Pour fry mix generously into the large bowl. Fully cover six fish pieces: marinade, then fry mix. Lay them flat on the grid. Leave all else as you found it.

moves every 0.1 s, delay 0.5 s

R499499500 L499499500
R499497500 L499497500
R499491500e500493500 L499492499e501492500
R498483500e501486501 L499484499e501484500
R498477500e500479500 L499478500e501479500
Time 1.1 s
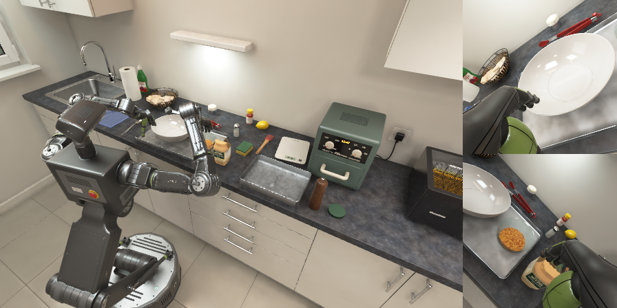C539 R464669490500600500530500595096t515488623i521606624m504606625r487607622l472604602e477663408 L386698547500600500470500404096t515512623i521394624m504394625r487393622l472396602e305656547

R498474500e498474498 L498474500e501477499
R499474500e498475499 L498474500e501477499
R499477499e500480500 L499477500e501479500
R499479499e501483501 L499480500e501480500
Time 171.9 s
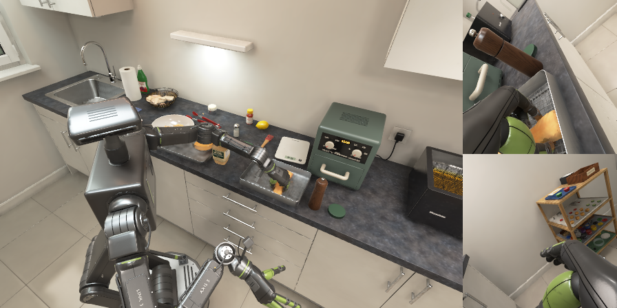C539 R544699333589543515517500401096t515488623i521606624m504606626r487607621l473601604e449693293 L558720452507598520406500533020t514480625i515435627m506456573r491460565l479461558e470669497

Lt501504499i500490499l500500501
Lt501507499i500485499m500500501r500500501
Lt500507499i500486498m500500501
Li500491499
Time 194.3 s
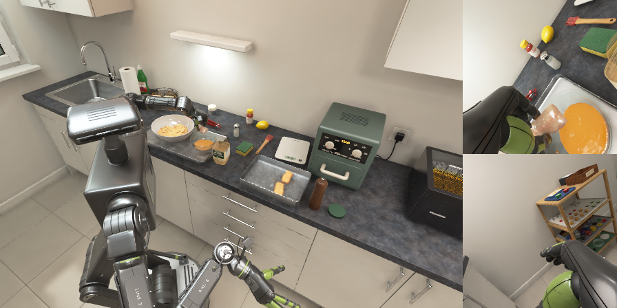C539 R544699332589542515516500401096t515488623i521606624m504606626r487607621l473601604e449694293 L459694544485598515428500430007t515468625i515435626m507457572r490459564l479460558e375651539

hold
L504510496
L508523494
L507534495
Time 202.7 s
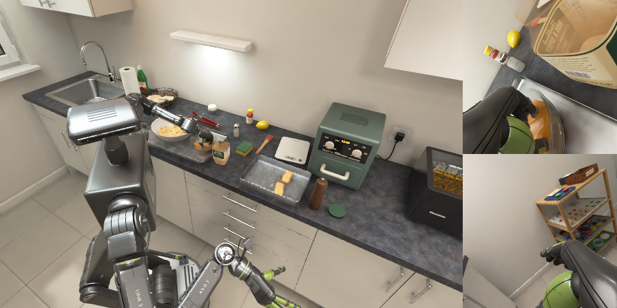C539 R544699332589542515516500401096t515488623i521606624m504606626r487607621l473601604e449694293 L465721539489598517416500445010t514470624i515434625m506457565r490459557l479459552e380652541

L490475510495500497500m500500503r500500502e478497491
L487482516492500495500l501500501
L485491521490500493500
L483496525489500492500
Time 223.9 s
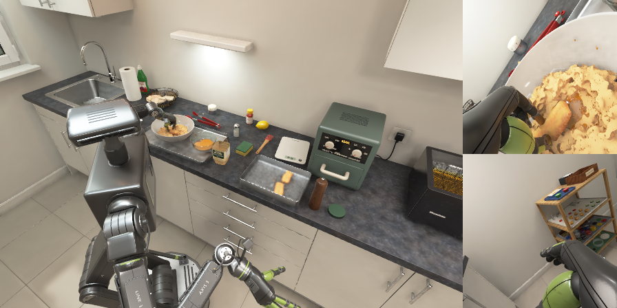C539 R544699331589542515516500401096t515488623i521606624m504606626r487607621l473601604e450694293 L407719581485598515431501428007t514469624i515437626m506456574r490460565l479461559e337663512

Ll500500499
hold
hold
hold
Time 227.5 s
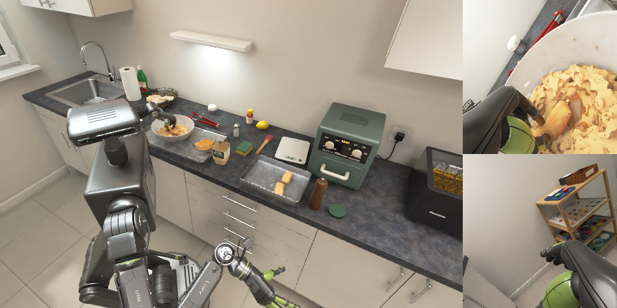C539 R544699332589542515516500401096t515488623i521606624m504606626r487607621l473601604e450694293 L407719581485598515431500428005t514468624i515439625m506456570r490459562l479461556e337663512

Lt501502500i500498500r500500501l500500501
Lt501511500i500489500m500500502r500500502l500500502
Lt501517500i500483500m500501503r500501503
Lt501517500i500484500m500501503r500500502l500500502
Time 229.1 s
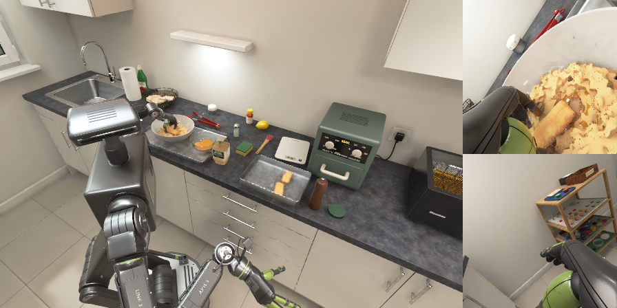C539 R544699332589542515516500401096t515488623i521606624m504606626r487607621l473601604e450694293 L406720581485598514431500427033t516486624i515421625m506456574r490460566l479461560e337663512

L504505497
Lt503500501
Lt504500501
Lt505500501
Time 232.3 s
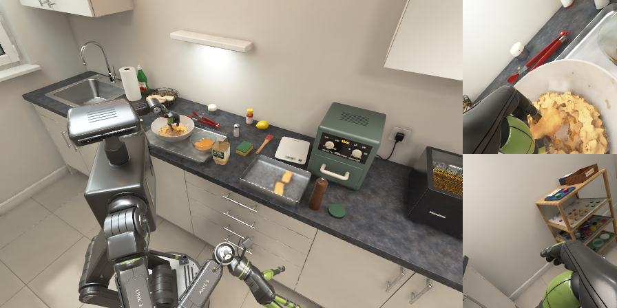C539 R544699332589542515516500401096t515488623i521606624m504606626r487607621l473601604e450694293 L417711572498600501438500422010t514471624i515437625m507456565r491459558l479459553e338665513

L484511513510500513500t501492498i501508498e501498502
L483506514512500515500e500491503
L482501514514500517500t502490498i501509498e502488505
L485490507510500515500i501509498e502490504
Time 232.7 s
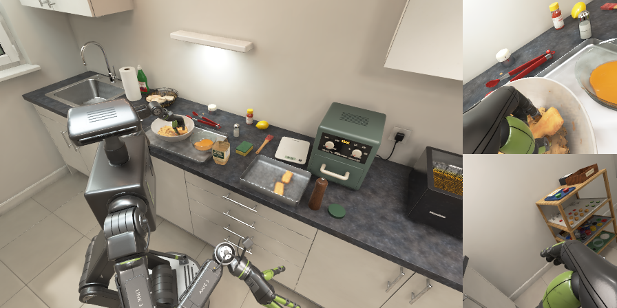C539 R544699332589542515516500401096t515488623i521606624m504606626r487607621l473601604e450694293 L426715565514598489437500422009t514470624i515437625m507455564r490458557l478459552e338668512

L489474497502500510500t502491498i501508498e499488501
L487472485495500508500t502493498i501507498m500500501l500500501e497485498
L480482472489500511500t501494499i501506499m500500502r500500501e493484494
L479497471488500511500t501495499i501505499m500501503r500501503l501501502e493490493
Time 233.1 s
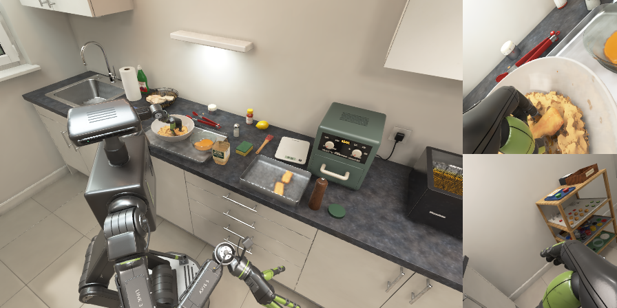C539 R544699332589542515516500401096t515488623i521606624m504606626r487607621l473601604e450694293 L417720571495600504437500422009t514470624i515437625m507455563r490457556l478459551e338667513

L485512479492500507500t501495499i500504499m500501504r500501504l501501503
L494521491498500502500t501495499m500501504r500501504l501501503
L503523503503500498500m500500504r500501503l500501503
L510518512508500494500t501496499i501505499m500500503r500501502
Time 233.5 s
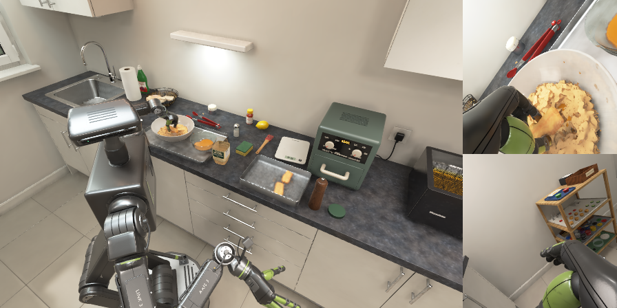C539 R544699332589542515516500401096t515488623i521606624m504606626r487607621l473601604e450694293 L410711568479598505438490422009t514471624i515437626m507455564r490457556l478459552e338661513

L515512517511500491500m500500503r500501502l500501502
L516504519510500492500i501504499r500500502
L516497519507500494500e507512507
L514486517505500496500t501493499i500505499
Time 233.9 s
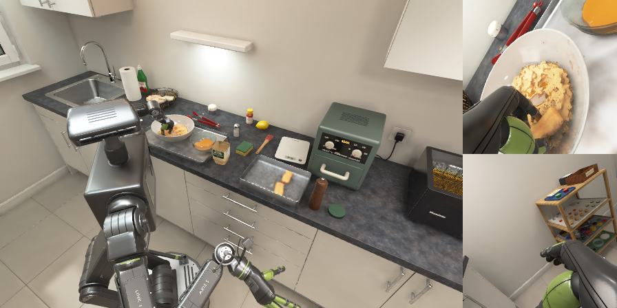C539 R544699332589542515516500401096t515488623i521606624m504606626r487607621l473601604e450694293 L404716561471596497439479424011t514472625i515435626m507457568r490459561l479460555e336659510

L510470511503500498500t502492498i501507498
L511469514505500496500m500500498r500500498l501499499
L520480524510500492500t501492498l501499498
L524495529512500491500r500500498e512515511
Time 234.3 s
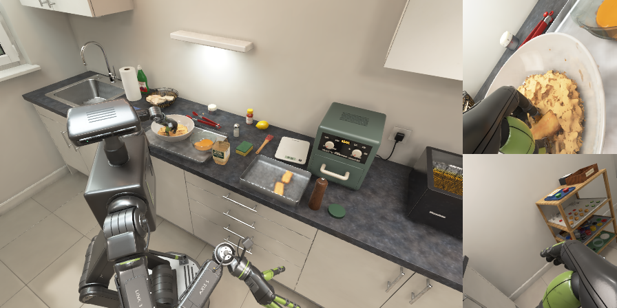C539 R544699332589542515516500401096t515488623i521606624m504606626r487607621l473601604e450694293 L411721569482598510437497422012t514473625i515436626m507457571r490460563l478461557e336663511

L523507527511500492500t501489498i501509498m500499498r500499498
L515515518507500495500t502487497i501511497m500500497r500500497l500500498
L504521504501500500500t502486497i501513497r500500497
L495520492496500503500t502488497i502512497m500500497r500500497l500499498
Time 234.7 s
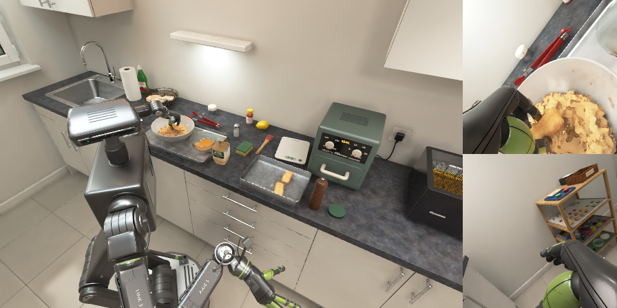C539 R544699332589542515516500401096t515488623i521606624m504606626r487607621l473601604e450694293 L417710577489598518438507422010t514472625i516436626m507457570r490459563l479461557e339664514

L489515485492500506500t501491498i501508498m500500497l500499498
L486510481490500508500t502494499i501505499m500499498r499499499
L485505479490500508500m499500500l500500501e496492497
L485499479492500506500t502495499i501505499m499500502r500500502
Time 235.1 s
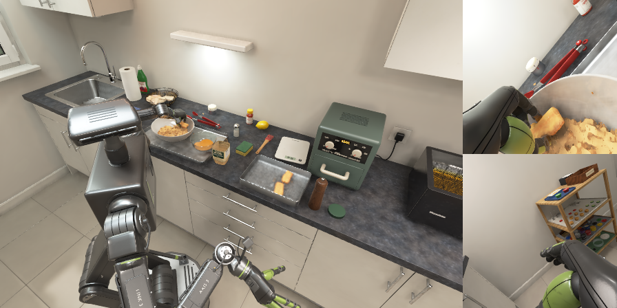C539 R544699332589542515516500401096t515488623i521606624m504606626r487607621l473601604e450694293 L425715587498595530439522424008t514470624i515437625m507456568r490459560l479460554e344669518

L486493482496500504500m500500504r500500503l501501502
L490483488496500498500t501495499i500505499m500500504r500501503l501501502
L495473496492500491500t501495499m500500504r500501503l501501503
L498468502489500487500t501495499e494502492
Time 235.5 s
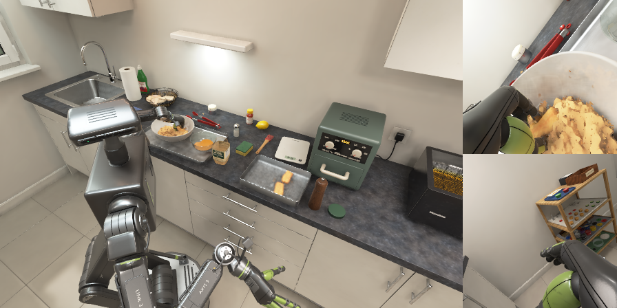C539 R544699332589542515516500401096t515488623i521606624m504606626r487607621l473601604e450694293 L420721580489598519437507422008t513470624i515437626m507456565r490458558l478459552e343667518

L499470504487500484500m500500502r500500502l500500502
L496477505489500486500t501495499i501505499m500500502
L493485507495500493500r500500502l500500501
L499495502499500498500
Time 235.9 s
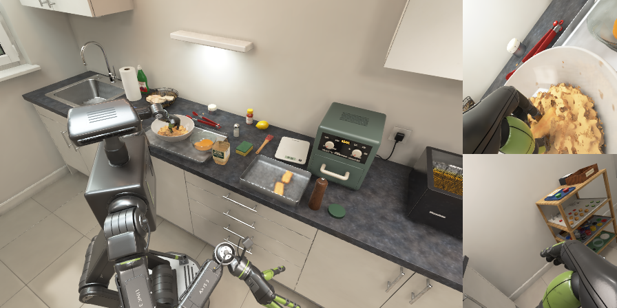C539 R544699332589542515516500401096t515488623i521606624m504606626r487607621l473601604e450694293 L414716573488599510437500422010t514471625i515436626m506456569r490459561l479460555e339664513

L512504491m500500501
L513503490l500500501
L502493499
L495489504
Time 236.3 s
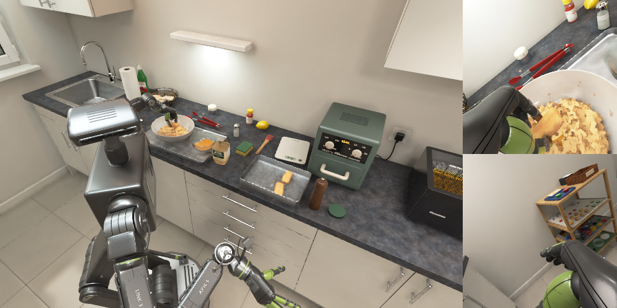C539 R544699332589542515516500401096t515488623i521606624m504606626r487607621l473601604e450694293 L413705575508599494438500422011t514472625i515435626m506456571r490459563l479460557e337665511

hold
L499498500
Lt501495499
hold
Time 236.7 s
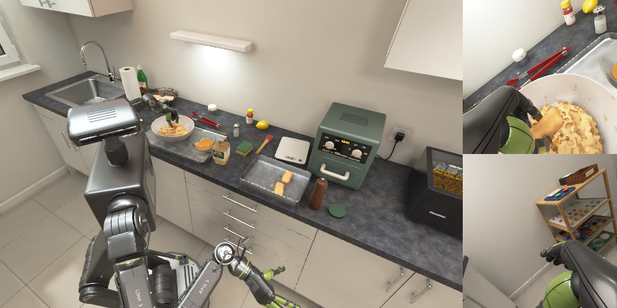C539 R544699332589542515516500401096t515488623i521606624m504606626r487607621l473601604e450694293 L416705573508599494438500422011t514472625i515435627m506457572r490459564l478461558e337665511

hold
L501499500
hold
hold
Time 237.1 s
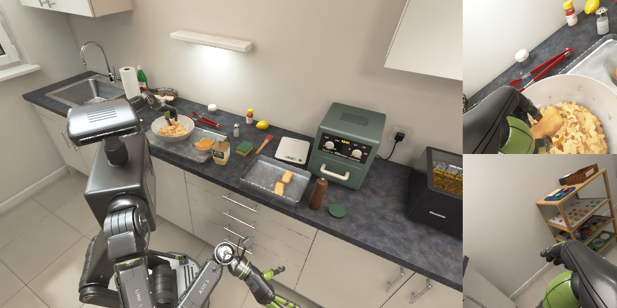C539 R544699332589542515516500401096t515488623i521606624m504606626r487607621l473601604e450694293 L414703574508599493438500422011t514472625i515435627m506457572r490459565l478461558e337665511

hold
L507486496501505500500
L516475492503509501500
L533475488503511501500e512495517
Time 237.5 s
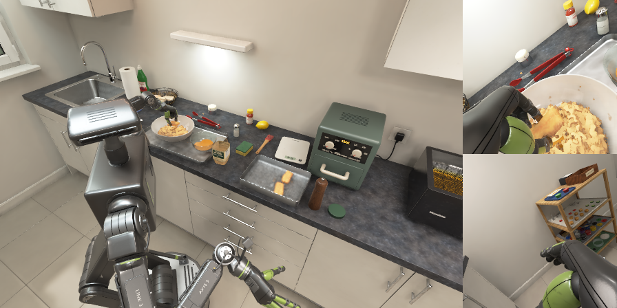C539 R544699332589542515516500401096t515488623i521606624m504606626r487607621l473601604e450694293 L414703574508599493438500422011t514472625i515435627m506457572r490459565l478461558e337665511

L549481486503512501500e522496527
L559489485503512501500e528493531
L563495485503510501500e534491533
L563499481502510501500e538490532
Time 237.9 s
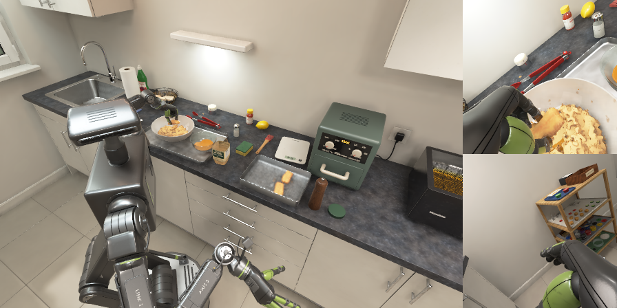C539 R544699332589542515516500401096t515488623i521606624m504606626r487607621l473601604e450694293 L416699573508600494434501425012t514472625i515435627m506457572r490459565l478461558e337664511

L561499476503511501500e541494529
L559498471504511501500
L557498467503512500500
L555499465503513500500
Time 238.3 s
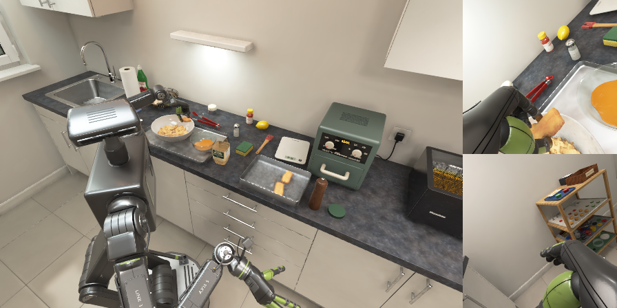C539 R544698332589542515516500401096t515488623i521606624m504606626r487607621l473601604e450694293 L437693567506600498422503438012t514473625i515435627m506457572r490459565l478461558e346661522

L553498464504513501500
L552498462504513501500
L551499461504513500500
L551499459503513500500
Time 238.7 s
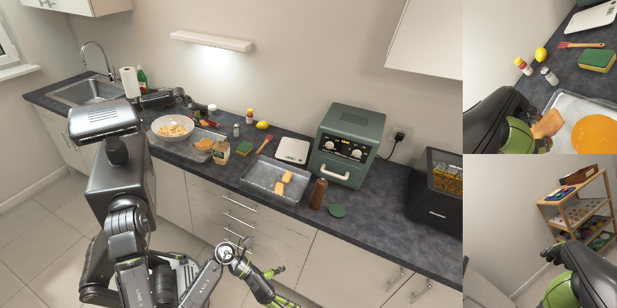C539 R544699332589542515516500401096t515488623i521606624m504606626r487607621l473601604e450694293 L464693556504600501412504452012t514473625i515435627m506457572r490459565l478461558e364658535

L550498459503513501500
L549498458504513501500
L549498458504514500500e556492492
L548498458504514500500
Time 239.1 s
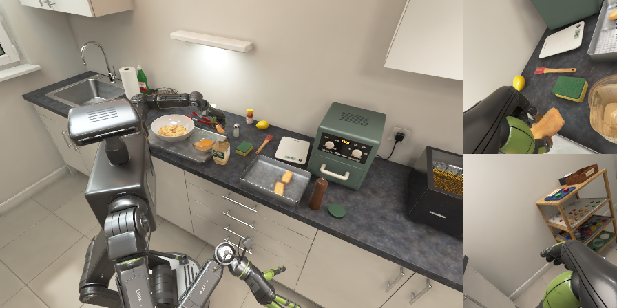C539 R544699332589543515516500401096t515488623i521606624m504606626r487607621l473601604e450694293 L485693542503600505405504469012t514473625i515435627m506457572r490459565l478461558e385655542

L548497458504513500500
L548499458504514500500
L548499458504514500500
L548498458503513500500
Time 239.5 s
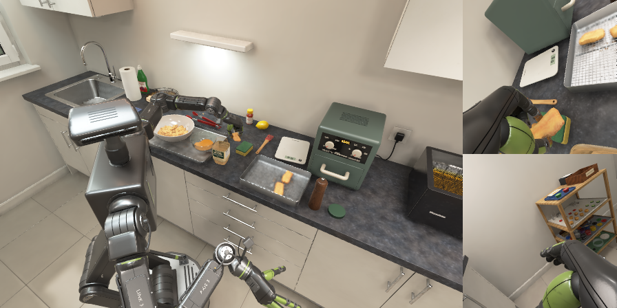C539 R544699332589543515516500401096t515488623i521606624m504606626r487607621l473601604e450694293 L511693522503599510400504491012t514473625i515435627m506457572r490459565l478461558e411653543

L547500459503513500500e549496464
L542510464503512500500
L534521471503509500500
L521534483501505499500
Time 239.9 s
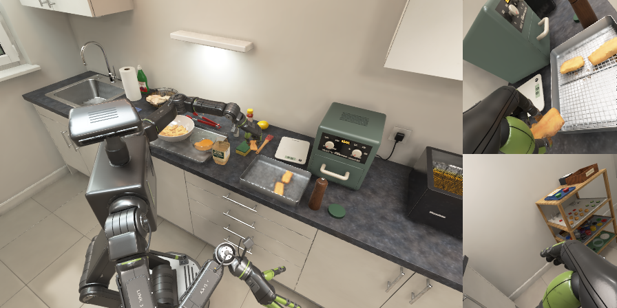C539 R544699332589543515516500401096t515488623i521606624m504606626r487607621l473601604e450694293 L530693506504599515401503510012t514473625i515435627m506457572r490459565l478461558e435651535

L509541494
L503539500500500499500
L501532501
L500523500
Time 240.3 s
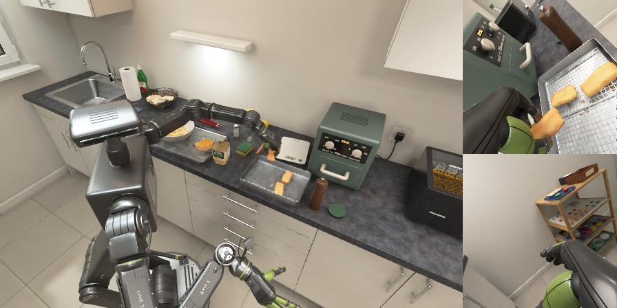C539 R544699332589543515516500401096t515488623i521606624m504606626r487607621l473601604e450695293 L553697486506598519405500531012t514473625i515435627m506457572r490459565l478461558e457650520

L499516500
L498507500
L498502501
hold
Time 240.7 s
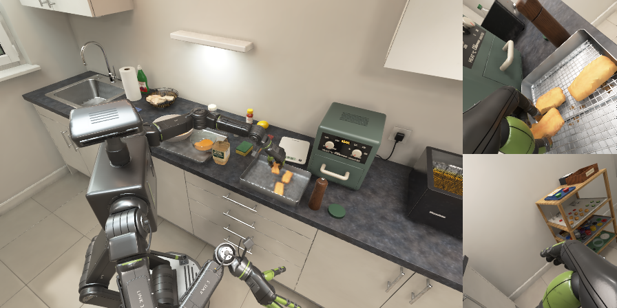C539 R544699332589543515516500401096t515488623i521606624m504606626r487607621l473601604e450694293 L557712483507598519406500534012t514473625i515435627m506457572r490459565l478461558e462659514

L499498501
hold
hold
L498498500e501497499
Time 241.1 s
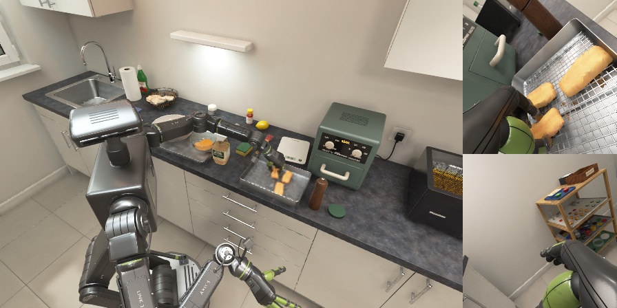C539 R544699332589543515516500401096t515488623i521606624m504606626r487607621l473601604e450694293 L558720482507598519406500534012t514473625i515435627m506457572r490459565l478461558e463663513

L497497500e500497500
Le500498500
L498500501
hold
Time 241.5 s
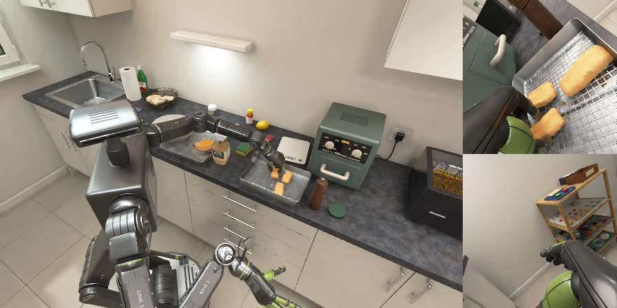C539 R544699332589543515516500401096t515488623i521606624m504606626r487607621l473601604e450694293 L558720483507598519406500534012t514473625i515435627m506457572r490459565l478461558e463663513

hold
hold
hold
hold
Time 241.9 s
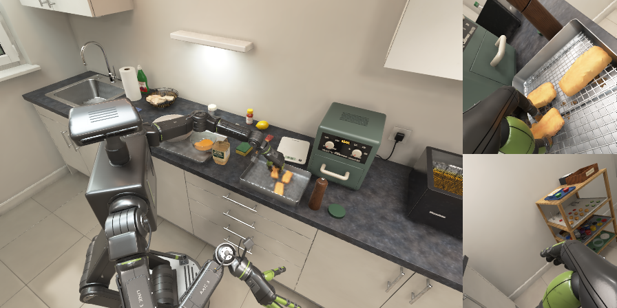C539 R544699332589543515516500401096t515488623i521606624m504606626r487607621l473601604e449694293 L557720483507598519406500534012t514473625i515435627m506457572r490459565l478461558e462662513

hold
hold
Lt501496499i500504499m500500501
Lt501502499i500497499r500500501
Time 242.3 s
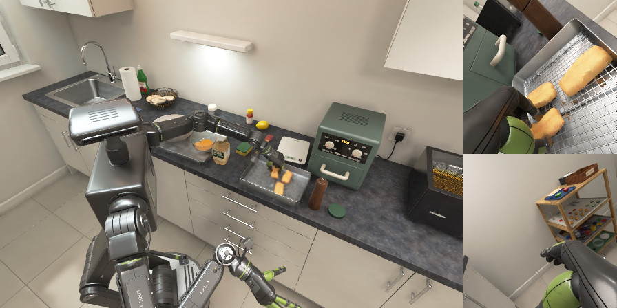C539 R544699332589543515516500401096t515488623i521606624m504606626r487607621l473601604e449694293 L557720483507598519406500534012t514473625i515435627m506457572r490459565l478461558e462662513

Lt501509499i500490499m500500502l501500501
Lt501510499i500488499r500500501
Lt501509499i500489499
Lt500505500i499494500
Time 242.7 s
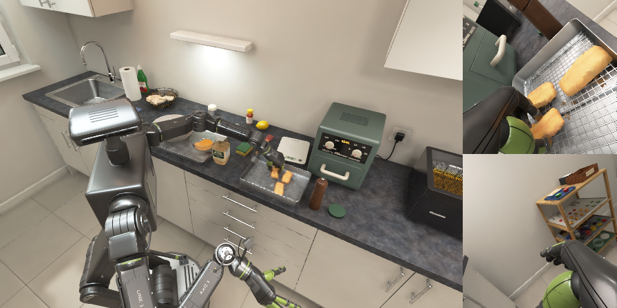C539 R544699332589543515516500401096t515488623i521606624m504606626r487607621l473601604e449694293 L557720483507598519406500534012t514473625i515435627m506457572r490459565l478461558e462662513

Li500498500
hold
Li500501500
hold
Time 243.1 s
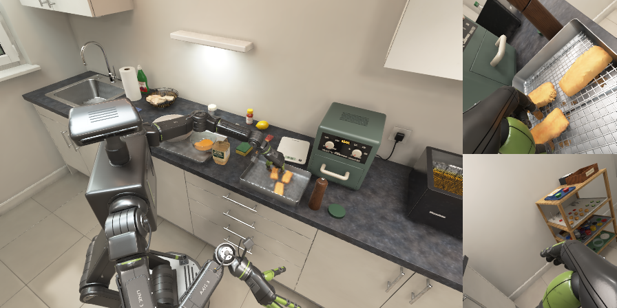C539 R544699332589543515516500401096t515488623i521606624m504606626r487607621l473601604e449694293 L557720483507598519406500534023t515480624i515427626m506457574r490459565l479461559e462662513

L498495501
L498486501
L499474501500499500500
L499463500500497501500
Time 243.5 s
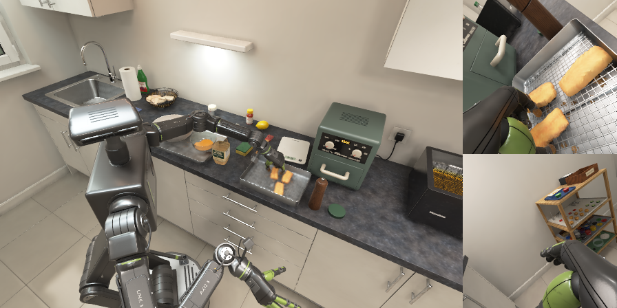C539 R544699332589543515516500401096t515488623i521606624m504606626r487607621l473601604e449694293 L557720483507598519406500534031t515485624i515422625m506457574r490459566l479461559e462662513

L495455503501495502500
L487452511501492502500e496472505
L477459523501490502500
L465475537501490503500
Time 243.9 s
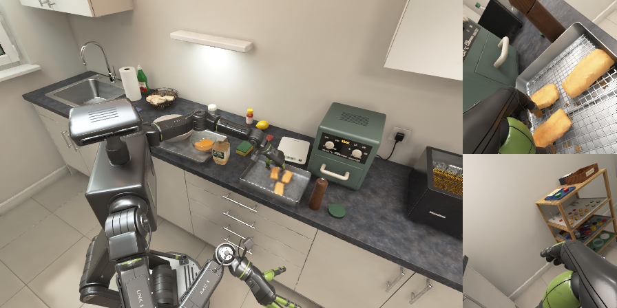C539 R544699332589543515516500401096t515488623i521606624m504606626r487607621l473601604e449694293 L557716483507598519406500534030t515485624i515422625m506457574r490459566l479461559e462661513

L457487546500490503500
L454493550500490503500
L455494549501490503500e460498528
L455495548501490503500e460497524
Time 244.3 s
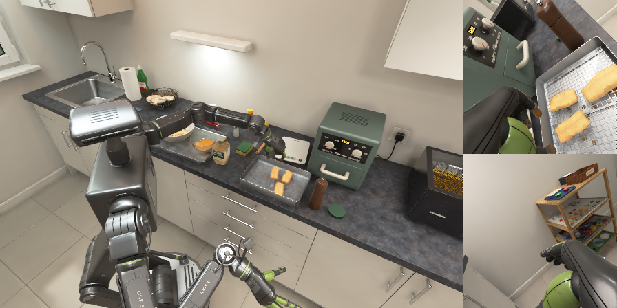C539 R544699331589543515516500401096t515488623i521606624m504606626r487607621l473601604e450694293 L554697486503598521403498525030t515485624i515422625m506457574r490459566l479461559e461651515

L455494547501490503500e459499521
L454494547501490503500e458501518
L454493547501490503500e457500515
L455493548501490503500
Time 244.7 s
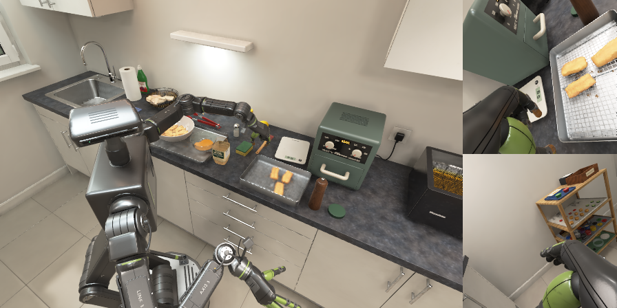C539 R544699332589542515516500401096t515488623i521606624m504606626r487607621l473601604e450694293 L536691506496597522401494509030t515485624i515422625m506457574r490459566l479461559e447648528

L456494548501491503500
L455494548501491503500
L455493547501490503500
L455493547501490503500
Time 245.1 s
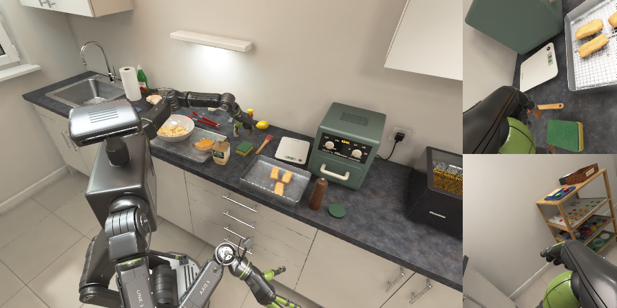C539 R544699332589543515516500401096t515488623i521606624m504606626r487607621l473601604e450694293 L516689527489597523401490494030t515485624i515422625m506457574r490459566l479461559e427647538

L455493547502490503500
L455493547502490503500
L456493547501490502500
L456493547501490502500
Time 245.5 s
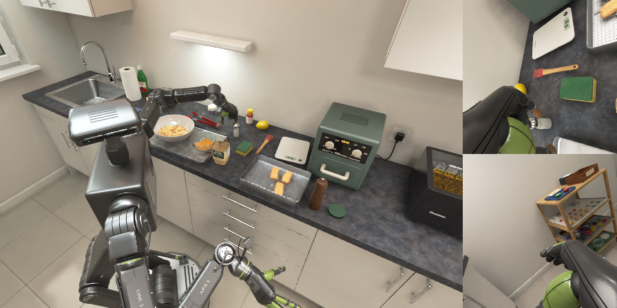C539 R544699332589543515516500401096t515488623i521606624m504606626r487607621l473601604e450694293 L496686549482596522403486479030t515485624i515422625m506457574r490459566l479461559e409649543

L455493547501490503500
L455493547502490503500
L460494542502492502500
L468495532501494502500
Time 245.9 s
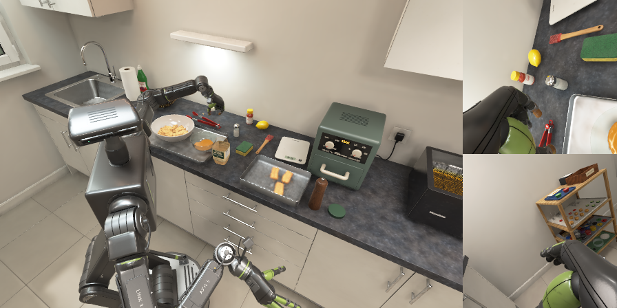C539 R544699332589543515516500401096t515488623i521606624m504606626r487607621l473601604e450694293 L476683570475595520408483464030t515485624i515422625m506457574r490459566l479461559e395652543

L479496521501495502500
L491497509
hold
hold
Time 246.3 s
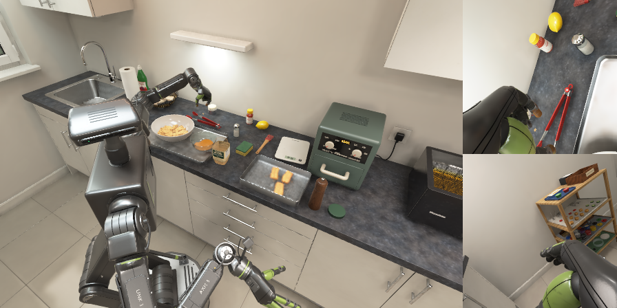C539 R544699332589542515516500401096t515488623i521606624m504606626r487607621l473601604e450694293 L456681591469593517415481450030t515485624i515422625m506457574r490459566l479461559e387654542

hold
hold
hold
L501499498
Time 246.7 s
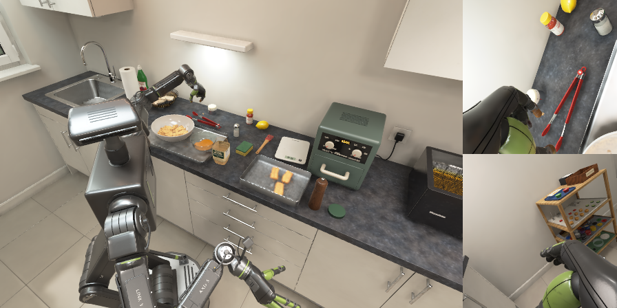C539 R544699332589542515516500401096t515488623i521606624m504606626r487607621l473601604e450694293 L449680599466593516419479446030t515485624i515422625m506457574r490459566l479461559e385654542

L501499497
hold
hold
hold
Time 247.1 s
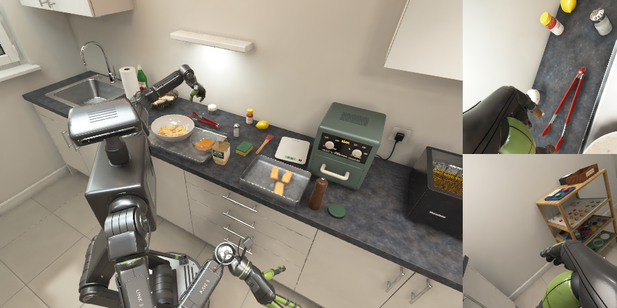C539 R544699332589543515516500401096t515488623i521606624m504606626r487607621l473601604e450694293 L449680599466593516419479446030t515485624i515422625m506457574r490459566l479461559e385654542

hold
B498503500
B494509500
B490516500
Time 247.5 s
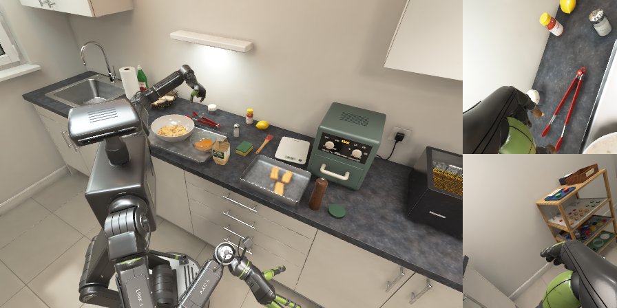C539 R544699332589543515516500401096t515488623i521606624m504606626r487607621l473601604e450694293 L449680599466593516419479446030t515485624i515422625m506457574r490459566l479461559e385654542

B485524500
B480531500
B476537499
B473542499
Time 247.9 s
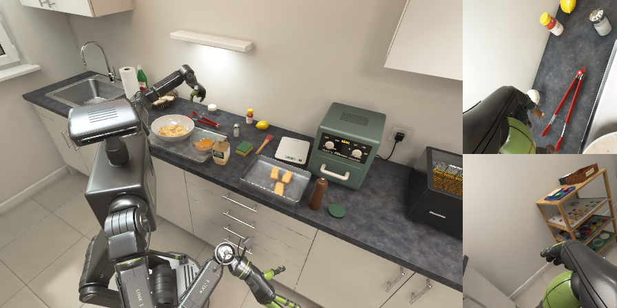C539 R544699332589543515516500401096t515488623i521606624m504606626r487607621l473601604e449694293 L449680599466592516419479446030t515485624i515422625m506457574r490459566l479461559e385654543

B470546499
B467550500
B465554500
B464556499
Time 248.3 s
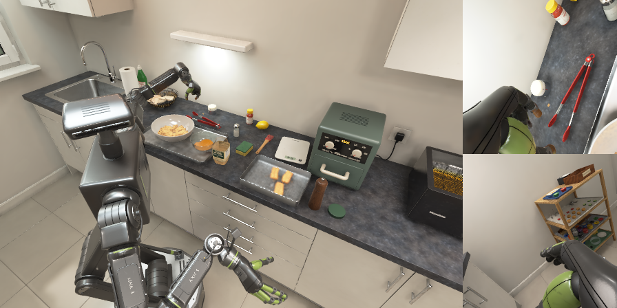C539 R534699342589543515516500401096t515488623i521606624m504606626r487607621l473601604e441694301 L439679609466592516419479446030t515485624i515422625m506457574r490459566l479461559e377654551

B463557499
B463558500
B463558500
B464556499
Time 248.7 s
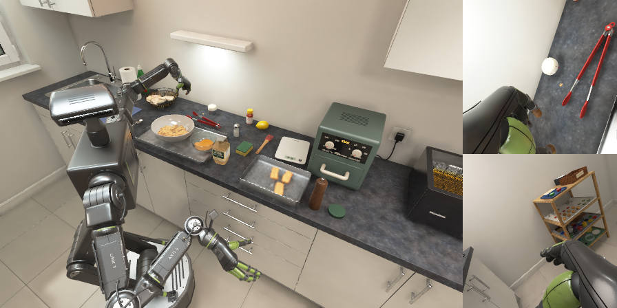C539 R516699359589543515516500401096t515488623i521606624m504606626r487607621l473601604e424694318 L422679626466592516419479446030t515485624i515422625m506457574r490459566l479461559e360654568

B466553499
B468549499
B470546500
B474541500
